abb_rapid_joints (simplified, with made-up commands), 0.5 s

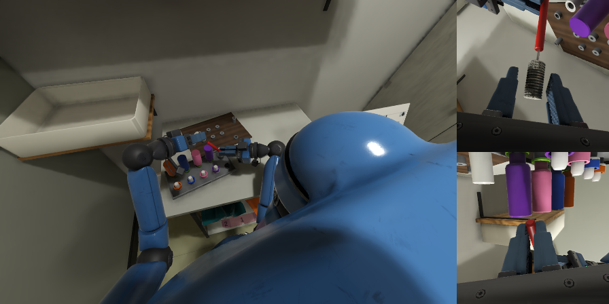R joints 49 -7 131 78 -98 -65, 425 -280 936, 72 64 -25, -69 71 -15, 10. L joints -32 26 117 42 -86 11, 473 -205 1036, 19 -90 -40, 73 40 -55, 38. Torso joints 541. Base. Head -38 52. Camera 89 -46 1460, 48 -38 -79, -62 -78 0
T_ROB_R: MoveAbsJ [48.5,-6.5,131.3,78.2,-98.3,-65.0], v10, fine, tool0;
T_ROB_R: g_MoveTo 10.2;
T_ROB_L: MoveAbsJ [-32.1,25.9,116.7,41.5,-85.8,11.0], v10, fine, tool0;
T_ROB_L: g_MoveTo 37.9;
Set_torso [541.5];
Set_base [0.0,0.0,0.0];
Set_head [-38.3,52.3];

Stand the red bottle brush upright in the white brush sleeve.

T_ROB_R: g_MoveTo 0.0;
T_ROB_L: MoveAbsJ [-32.1,26.0,116.6,41.5,-85.8,11.1], v10, fine, tool0;
T_ROB_L: g_MoveTo 13.9;
